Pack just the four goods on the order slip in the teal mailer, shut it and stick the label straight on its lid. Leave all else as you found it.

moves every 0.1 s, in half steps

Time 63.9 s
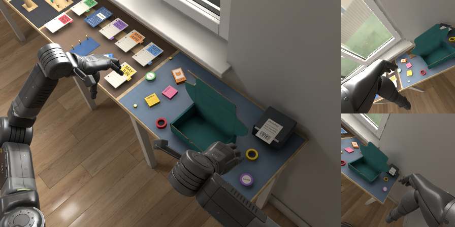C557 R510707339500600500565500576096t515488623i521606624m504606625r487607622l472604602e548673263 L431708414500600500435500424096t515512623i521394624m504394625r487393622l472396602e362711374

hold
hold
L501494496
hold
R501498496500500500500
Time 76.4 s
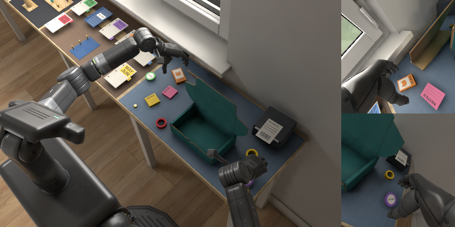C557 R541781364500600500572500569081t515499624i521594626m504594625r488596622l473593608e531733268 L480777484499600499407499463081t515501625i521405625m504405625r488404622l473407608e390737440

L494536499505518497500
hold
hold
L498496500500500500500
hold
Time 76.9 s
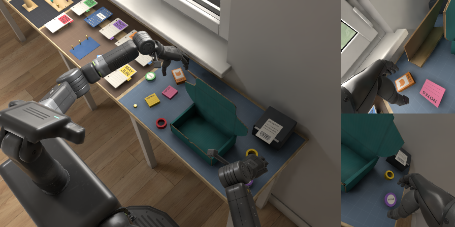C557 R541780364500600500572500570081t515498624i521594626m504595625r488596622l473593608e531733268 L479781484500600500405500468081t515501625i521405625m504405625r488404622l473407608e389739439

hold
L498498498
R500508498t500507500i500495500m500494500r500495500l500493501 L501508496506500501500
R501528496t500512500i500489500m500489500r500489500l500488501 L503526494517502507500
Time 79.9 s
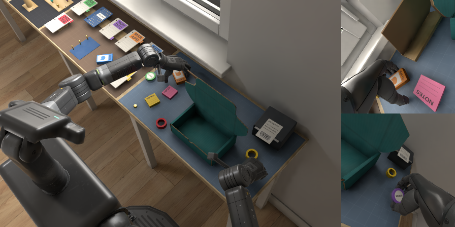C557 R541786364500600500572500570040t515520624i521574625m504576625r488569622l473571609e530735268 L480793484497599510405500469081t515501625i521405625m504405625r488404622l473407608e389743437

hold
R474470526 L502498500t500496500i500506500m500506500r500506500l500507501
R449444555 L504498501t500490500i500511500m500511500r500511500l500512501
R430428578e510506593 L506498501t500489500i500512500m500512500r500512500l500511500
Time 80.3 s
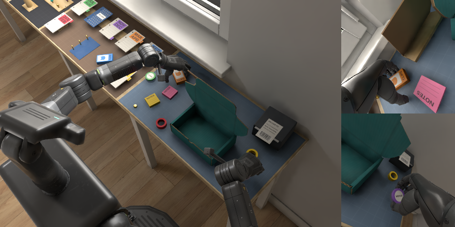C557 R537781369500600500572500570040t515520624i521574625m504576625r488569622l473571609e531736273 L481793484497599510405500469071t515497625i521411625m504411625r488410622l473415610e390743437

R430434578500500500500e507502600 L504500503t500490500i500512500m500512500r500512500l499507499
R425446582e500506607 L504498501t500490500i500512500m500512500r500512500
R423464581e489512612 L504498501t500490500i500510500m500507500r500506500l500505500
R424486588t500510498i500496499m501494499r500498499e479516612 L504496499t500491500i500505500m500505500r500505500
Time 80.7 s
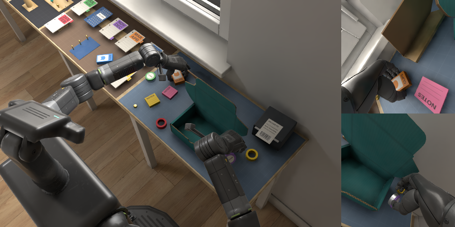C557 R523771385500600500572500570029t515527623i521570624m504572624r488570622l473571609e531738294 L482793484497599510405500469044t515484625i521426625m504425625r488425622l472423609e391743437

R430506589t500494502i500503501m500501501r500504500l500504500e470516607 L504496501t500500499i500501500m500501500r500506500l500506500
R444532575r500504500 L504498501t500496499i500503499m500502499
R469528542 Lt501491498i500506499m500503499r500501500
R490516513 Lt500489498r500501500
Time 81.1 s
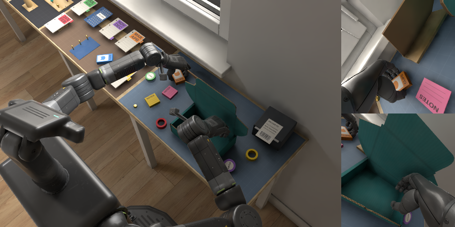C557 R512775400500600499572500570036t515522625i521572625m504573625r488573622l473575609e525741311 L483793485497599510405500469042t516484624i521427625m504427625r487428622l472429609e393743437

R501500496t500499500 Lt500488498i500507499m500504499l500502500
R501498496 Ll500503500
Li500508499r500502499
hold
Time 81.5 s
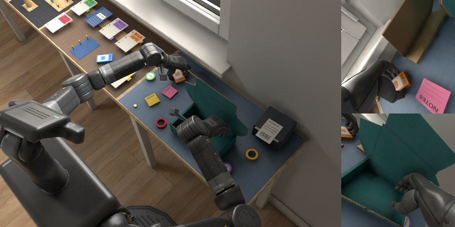C557 R512775400500600500572500569036t515521625i521573625m504573625r488573622l473575609e525741311 L483793485497599510405500469040t516483624i521427625m504427625r487428622l472431609e392743437

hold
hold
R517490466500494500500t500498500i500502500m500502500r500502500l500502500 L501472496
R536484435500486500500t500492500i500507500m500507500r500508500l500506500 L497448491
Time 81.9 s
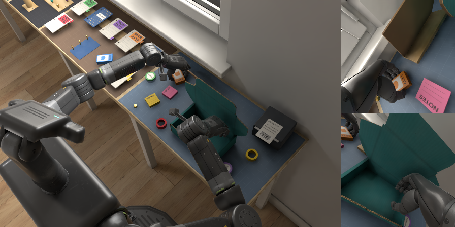C557 R512775399500600500571500570037t515521625i521573625m504573625r488573622l473576609e526741309 L482793485497599510405500469040t516483624i521428625m504428625r487428621l472432609e392742437

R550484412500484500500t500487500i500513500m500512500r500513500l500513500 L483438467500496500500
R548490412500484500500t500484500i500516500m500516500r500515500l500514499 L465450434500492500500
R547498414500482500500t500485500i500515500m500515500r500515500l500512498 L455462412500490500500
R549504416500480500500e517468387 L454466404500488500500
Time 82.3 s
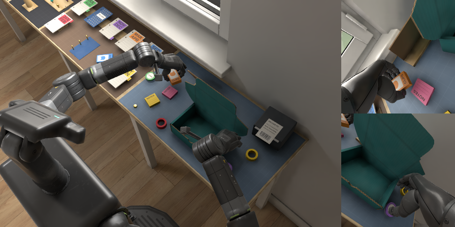C557 R522773382500600500562500578072t515504625i521591626m504591625r488591622l472591608e531738288 L477782475497599511406501465040t516483624i521428625m504428625r487428621l472432609e382742438

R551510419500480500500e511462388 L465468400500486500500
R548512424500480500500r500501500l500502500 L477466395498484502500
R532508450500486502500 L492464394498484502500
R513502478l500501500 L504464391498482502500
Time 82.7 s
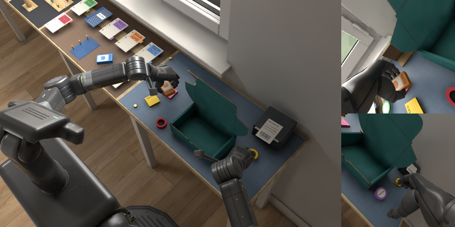C557 R531775368500600500552500585081t515499625i521595625m504595625r487595622l472595607e532731269 L472776455496599510410501455040t516483624i521428625m504428625r487428621l472432609e375744436

L512466393500482500500
L520468396500480500500
L537476400500480500500t499489499r500501500
L556488407498482502500
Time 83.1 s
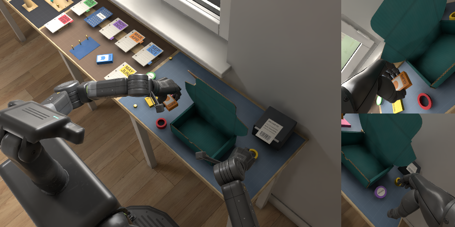C557 R531775368500600500551500586081t515499625i521595625m504595625r487595622l472596607e532731269 L476770435495599510417501444040t515483624i521428625m504428625r487428621l472432609e386749433

L573502416498484502500e608518468
L582510427500484502500e607512461
L586516436500484500500e606508455
L584520440500484500500e597508450
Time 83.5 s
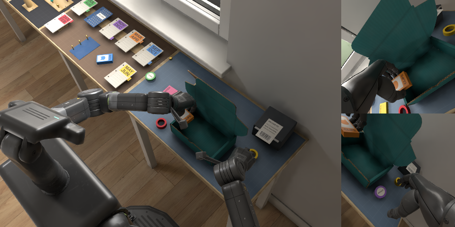C557 R531775368500600500552500586081t515499625i521595625m504595625r487595622l472596607e532731269 L491772419493599508424500435040t515483624i521428625m504428625r487428622l472432609e407752426

L561540455500488500500e563512455
L535560471e523520465
L512578488500498498500e493526477
L501580496
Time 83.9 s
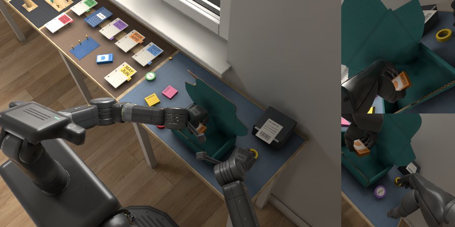C557 R531775368500600500552500586081t515499625i521595625m504595625r487595622l472596607e532731269 L501782412492599508428499430040t515483624i521428625m504428625r487428622l472432609e415755418

L498564502
L498544502
L498520500
hold
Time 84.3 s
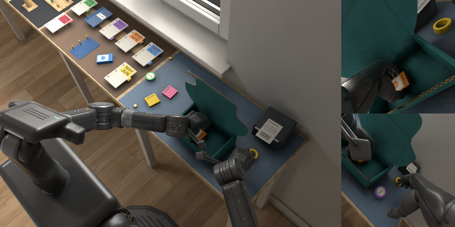C557 R531775368500600500552500586081t515499625i521595625m504595625r487595622l472596607e532731269 L501793413493599508428500430040t515483624i521428625m504428625r487428622l472432609e412758416

hold
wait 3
L496498501
hold
hold
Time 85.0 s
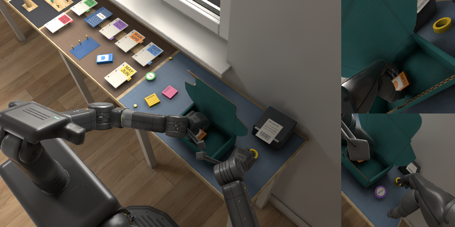C557 R531775368500600500552500586081t515499625i521595625m504595625r487595622l472596607e532731269 L500793413493599508428500430040t515483624i521428625m504428625r487428622l472432609e412758416

Lt501488499i499506499
hold
hold
L498498502t501494499i500503499m500502500r500501500
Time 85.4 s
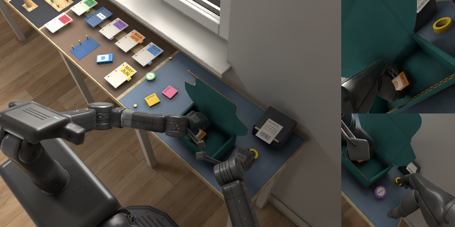C557 R531775368500600500552500586081t515499625i521595625m504595625r487595622l472596607e532731269 L500793413493599508428500430041t515483625i520428625m504427625r487428622l472432609e412758416

Lt500500499i501500500m500501500r501500500
L498496502t500501500i500499500m500499500r500499500l500499500
L498490500t499501500i500499500m500498500r500498500l500498500
L496466499t500502500i500498500m500497500r500497500l500497500
L496440499t500502500i500497500m500497500r500497500l500496500
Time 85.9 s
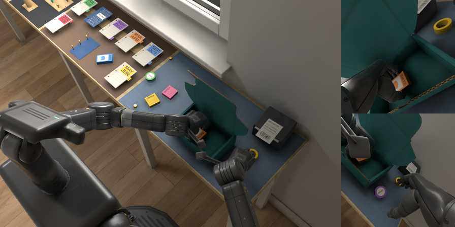C557 R531775368500600500552500586081t515499625i521595625m504595625r487595622l472596607e532731269 L500791413492599508428500430045t515486625i521426625m504425625r488426622l472430609e412758417

L490414502500504500500t500507500i500491500m500492500r500490500l500487500
L479406507500510500500t500511500i500486500m500487500r500486500l500481500e501468533
L456428524498530500500t500514500i500483500m500483500r500484500l500481498
R495500503 L434460539496548501500t500511500i500487500m500486500r500487500l501487497
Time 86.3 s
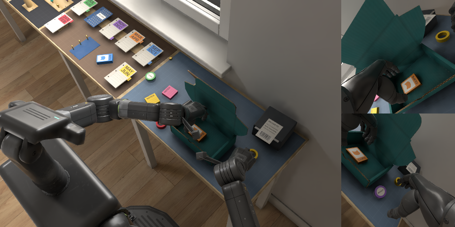C557 R531775368500600500552500586081t515499625i521595625m504595625r487595622l472596607e532731269 L497775414494599508423500437070t515497625i521411626m504412625r488411622l472410609e411753423

R483506516 L420482551496558501500l501493497
R470516528 L418486550496560501500
R460522536 L420490551496562501500
R464522535 L426494548494562501500l499497499
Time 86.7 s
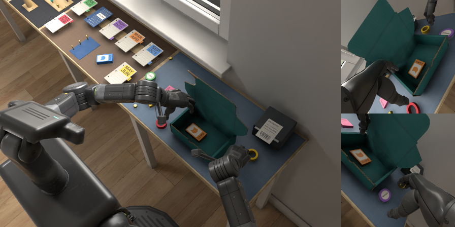C557 R527778372500600500551500586081t515499625i521595625m504595625r487595622l472596607e532734274 L482772424495600508404498472084t515503625i521404626m504404625r488404622l473406607e388748434

R476514523 L439496541494562501500
L454498536496560501500
L461498533496562501500
L463500531496562501500
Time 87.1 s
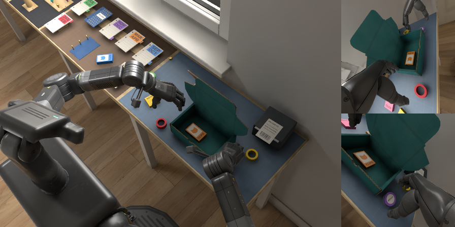C557 R524780375500600500552500586081t515499625i521595625m504595625r487595622l472596607e531737277 L472772432498600506401497514084t515503625i521404626m504404625r488404622l472403606e374741438

L463502533496560499500
L462506539496562499500
L456510550496560501500
L451514559496562501500
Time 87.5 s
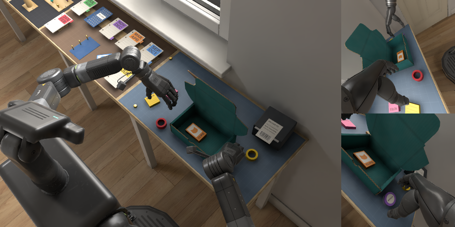C557 R524780375500600500552500586081t515499625i521595625m504595625r487595622l472596607e531737277 L464773440499600504415497553084t515503625i521404626m504404625r488404622l472403606e371737440

L448516563496562501500
L450518563496562501500
L458528552496552499500
L470536538498538500500
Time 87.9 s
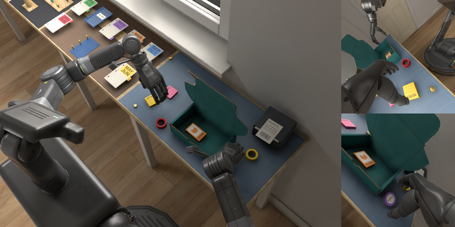C557 R524780375500600500552500586081t515499625i521595625m504595625r487595622l472596607e531737277 L455777453500600500442500582084t515503625i521404626m504404625r488404622l472403606e375735441

L481528519500522500500
hold
L498498500
hold
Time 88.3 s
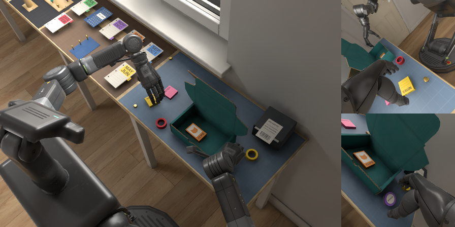C557 R524780375500600500552500586081t515499625i521595625m504595625r487595622l472596607e531737277 L452781455500600500451500587084t515503625i521404626m504404625r488404622l472403606e377736441

hold
hold
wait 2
L501498496
L503498496
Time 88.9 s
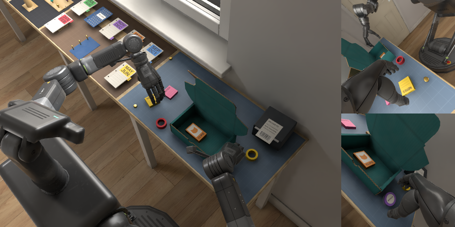C557 R524780375500600500552500586081t515499625i521595625m504595625r487595622l472596607e531737277 L453781455500600500450500587084t515503625i521404626m504404625r488404622l472403606e377736441

hold
hold
hold
R498518500t500501500i500498500m500497500r500498500 L498516498t500498500i500501500m500503500r500502500l500502501
R498536500502498498500t500507500i500492500m500492500r500492500l500495502 L499536496t500493500i500507500m500508500r500507500l500507503
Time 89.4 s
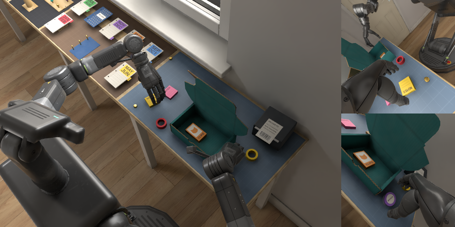C557 R524781376500600500552500586080t515499625i521594625m504594625r487595622l472596607e531737277 L453782455500600500450500587083t515502625i521404626m504404625r488404622l472403606e378736441

R498550500t500511500i500488500m500488500r500488500l500491503 L499550496t500489500i500511500m500512500r500511500l500511503
R500546500t500510500i500489500m500488500r500488500l500491502 L500546498t500490500i500510500m500512500r500511500l500511502
R498540498t500510500i500489500m500488500r500488500l500489501 L498538500t500490500i500510500m500512500r500511500l500511500
R498528498t500509500i500489500m500490500r500489500l500489500 L498528498t500490500i500511500m500510500r500511500l500506500
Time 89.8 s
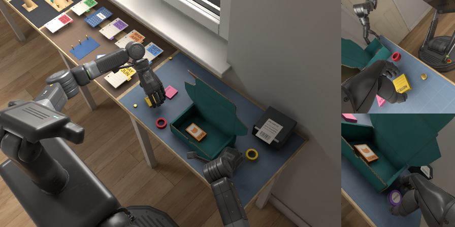C557 R524791376500600501551499586054t515511625i521580626m504579625r488580622l472584610e529741277 L453791455500600500450500587057t515490625i521417626m504419625r488417622l472417609e379740439

R498514498t500509500i500495500m500495500r500495500l500491500 L498514498t500491500i500504500m500505500r500505500l500505500
R498504500500500500500t500499500m500499500r500497500l500496500 Lt500498500i500505500m500503500r500504500l500503500
Rt500502499i500498499m500498499r500495500l500494500 Li500502500m500501500r500505500l500506500
R500498498t500507499i500495499m500496499 Lt501495499i500504499m500502499
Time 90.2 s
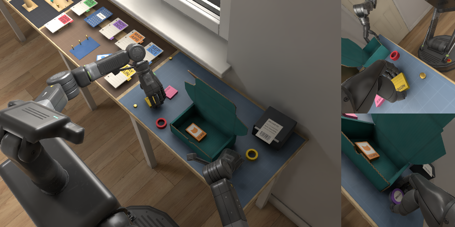C557 R524793376500600500551500586044t515515625i521574625m504575625r488573622l472575610e528742277 L453794455500600500451500587048t515487625i521424626m504424626r488425622l472424609e379740439

Rt501512498i500493499m500495499r500495500l500495500 Lt501489499i500505499m500503499r500502499
Li500504499r500502499
Ri500493499m500495499r500497500l501498500 L498498498t500487498i500507499m500504499l500503500
Rt500510499m500494499l501498500 Lm500505499r500501500
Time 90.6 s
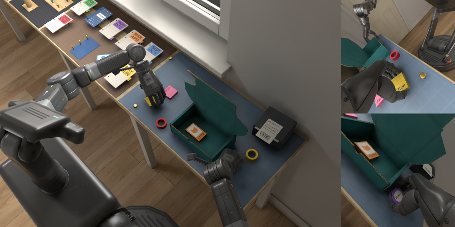C557 R524793376500600500551500586040t516518624i521573625m504573625r488568622l472570610e528742277 L453794455500600500451500587046t516485625i521424625m504425625r487425622l472427609e379740439

hold
R498494498 L498494498t499488498
R498470498 L498470498
R498448498 L500448498
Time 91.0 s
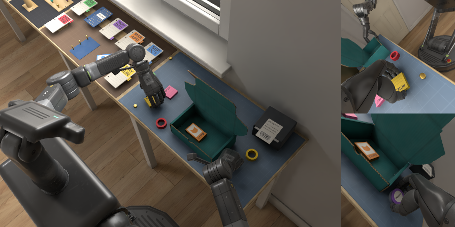C557 R524791376500600500551500586040t515517624i521572625m503572625r488566622l473568610e528741277 L453792455500600500450500587046t515485624i521425625m504425625r487425622l472429609e379740439

R500454500t500510498i499495499m501496499 L500454500
Rt500509499e508488503
Rt500508499
R498498498t500509499 L500498498
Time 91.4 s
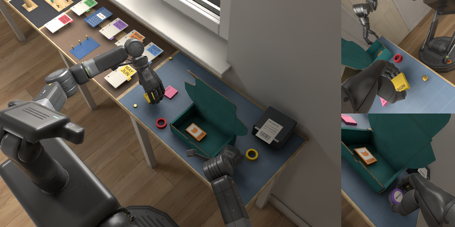C557 R524786376500600500551499586040t515517624i521572625m504572625r488566622l473568610e530739277 L453787455500600500450500587046t515485624i521425625m504425625r487425622l472429609e378738440

hold
L498496498
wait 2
R500498498
hold
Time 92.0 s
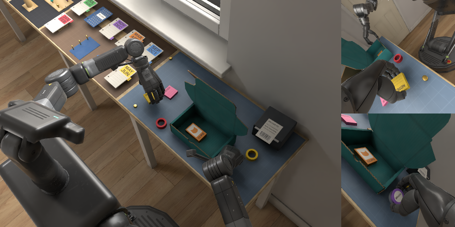C557 R524786376500600500551500586040t515517624i521572625m504572625r488566622l473568610e530739277 L453787455500600500450500587046t515485624i521425625m504425625r487425622l472429609e378738440

R500498498
hold
R500498498
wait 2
L528478472500496500500e510494503
L559460444500490500500
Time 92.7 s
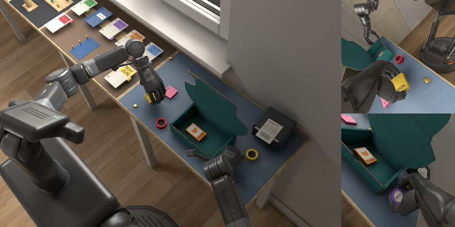C557 R524786376500600500551500586040t515517624i521572625m504572625r488566622l473568610e530739277 L456784452500600500449500586046t515485624i521425625m504425625r487425622l472429609e378738440

L578446427500488500500
L578448427500488500500
L577448429500488500500
L576452426500488500500
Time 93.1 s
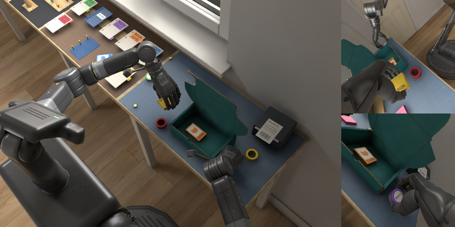C557 R524786376500600500551500586040t515517624i521572625m504572625r488566622l473568610e530739277 L471775438499600500442499581046t515485624i521425625m504425625r487425622l472429609e386738440

L580460427
L580472425500494500500
L582490425500490498500
L580506425500486498500e560508481
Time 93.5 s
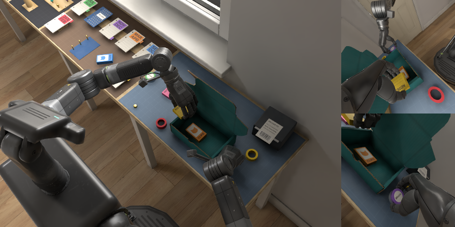C557 R524786376500600500551500586040t515517624i521572625m504572625r488566622l473568610e530739277 L487771423500600500437499578046t515485624i521425625m504425625r487425622l472429609e399738438

L575524428500484498500
L564538439500484500500
L538558459t499488499m500504500r501502499
L515570482
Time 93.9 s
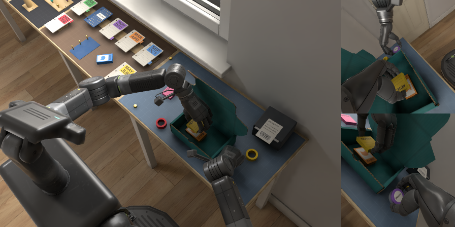C557 R524786375500600500551500586040t515517624i521572625m504572625r488566622l473568610e530739277 L499780413499600500431499572046t515486624i521425625m504425625r488425621l472429609e408742432

L500566498500498498500
L496546501
L496522499r500501500
hold
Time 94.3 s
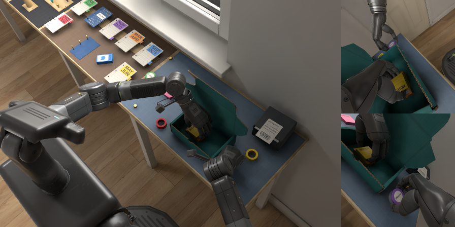C557 R524786376500600500551500586040t515517624i521572625m504572625r488566622l473568610e530739277 L498788413500600500430499571046t514486624i521425625m504425626r488425621l472429609e407746430

hold
hold
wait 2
Rt499510499i501495500m500496499
L498498502
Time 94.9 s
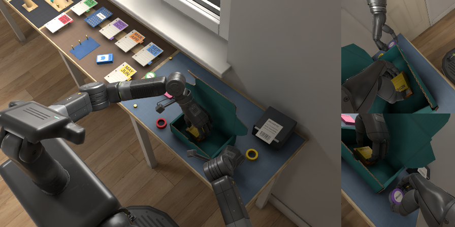C557 R524786375500600500551500586040t515517624i521572625m504573625r488566622l473568610e530739277 L499788413500600500430500571046t514486624i521425625m504425626r488425621l472429609e407746430

hold
Rt500508499i499496499
Rt500506499i499497499
Rt500505499i499498499m500497499
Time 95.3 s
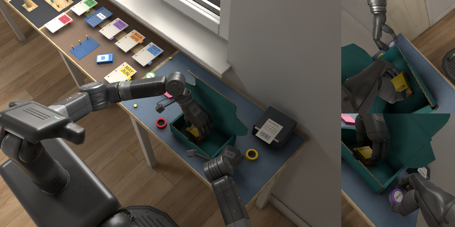C557 R524786375500600500551500586041t514516624i521572625m504573625r488566622l473568610e530739277 L499788413500600500430500571046t514486624i521425625m504425626r488425621l472429609e407746430

Rt500504499
Rt501508499i500497499 Lt500494500i500503500m500502500r500501500
Rt501511499i500495499m500496499 Lt501500500i500501500m500501500r500501500
Rt501512498 L498496500t500501500i500499500m500499500r500499500l500499500
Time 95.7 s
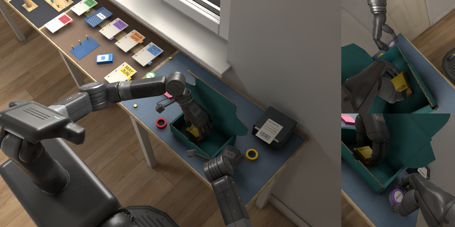C557 R524786375500600500551500586040t515517624i521571625m504573625r488566622l473568610e530739277 L499788413500600500430500571047t514487625i521425626m504425626r488425622l472429609e407746430

Rt501512498i500494499m500495499r500499500l500499500 Lt500501500i500498500m500498500r500498500l500498500
Lt500501500i500497500m500497500r500497500l500497500
Rt501511499 Lt500502500i500497500m500497500r500496500l500496500
Rm501494499 Lt500507500i500491500m500491500r500491500l500487500
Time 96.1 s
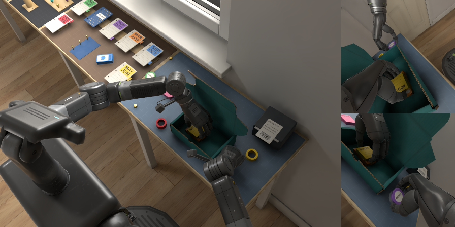C557 R524786376500600500551500586040t515517624i522572625m503573625r488566622l473567610e530739277 L499788413500600500430500571052t514489625i521422626m504422626r488422622l472426609e407746430

Lt500511500i500487500m500486500r500486500l500480498
Lt500510500i500487500m500487500r500487500l500483497
Rt500509499i499495500m500495499
Rt500508499i499496500 Lt501502500
